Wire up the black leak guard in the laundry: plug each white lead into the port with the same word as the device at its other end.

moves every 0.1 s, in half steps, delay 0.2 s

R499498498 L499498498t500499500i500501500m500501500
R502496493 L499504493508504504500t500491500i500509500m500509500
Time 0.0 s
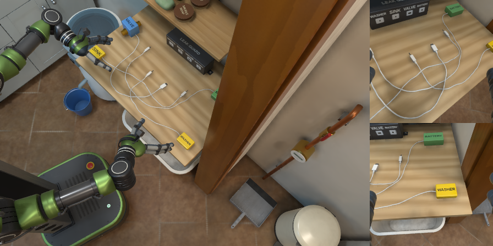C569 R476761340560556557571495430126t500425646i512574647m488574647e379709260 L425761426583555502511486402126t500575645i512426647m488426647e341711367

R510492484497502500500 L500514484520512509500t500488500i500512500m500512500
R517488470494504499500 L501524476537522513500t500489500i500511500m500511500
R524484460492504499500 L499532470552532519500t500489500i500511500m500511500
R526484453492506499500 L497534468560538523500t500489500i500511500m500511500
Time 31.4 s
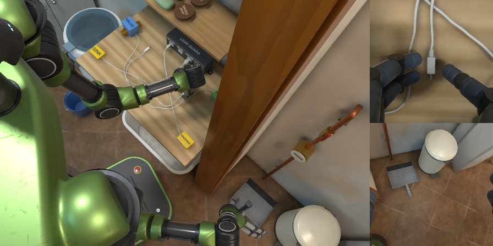C569 R561783270564576506546468417126t500425646i512574647m488574647e449747263 L501807409500600500434500575023t500521645i512481647m488481647e432745365

L503530503
L501522502
L498516501
hold
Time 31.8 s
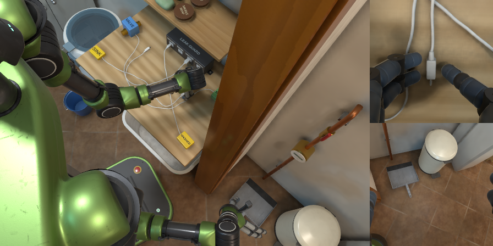C569 R562783270564577506546468417126t500425646i512574647m488574647e449747263 L502812409500600500434500575023t500521645i512481647m488481647e434745366

hold
L499500498
hold
hold
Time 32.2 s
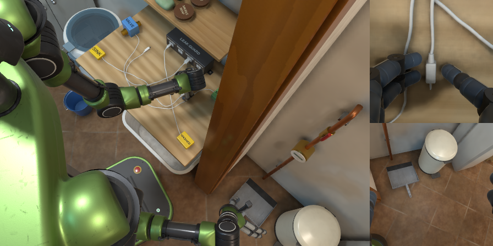C569 R561783270564576506546468417126t500425646i512574647m488574647e449747263 L502814410500600500434500575023t500520645i512481647m488481647e434744366

Lt500495500i500505500m500505500
hold
Li500505500m500505500
Lt500495500i500505500m500505500
Lt500495500i500505500m500505500
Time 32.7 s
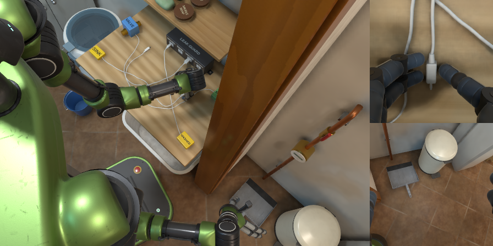C569 R561783270564576506546468417126t500425646i512574647m488574647e449747263 L502814409500600500434500575015t500517645i512485647m488484647e434744366

Lt500495500i500505500m500505500
Lt500499500i500501500m500501500
Lt500492496i500507497m500506497
Lt500484492i500513494m500512494
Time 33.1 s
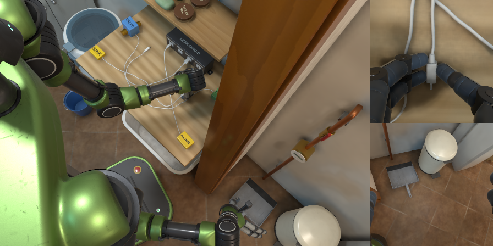C569 R561783270564576506546468417126t500425646i512574647m488574647e449747263 L502814409500600500434500575009t500514646i512488647m488488647e434744366

Lt500478489i500518492m500517492
L497496500t500480490i500517492
L497488500
L498480501
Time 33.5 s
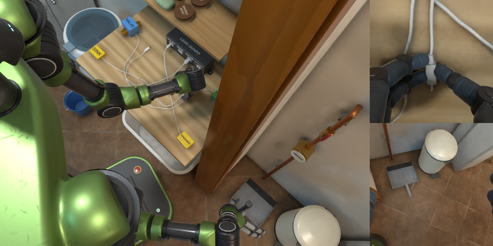C569 R562783270564577506546468417126t500425646i512574647m488574647e449747263 L502815409500600500434500575005t500511644i512489646m488489646e434744366

L500472500i500517492
L501468502
L503468503
L504474505
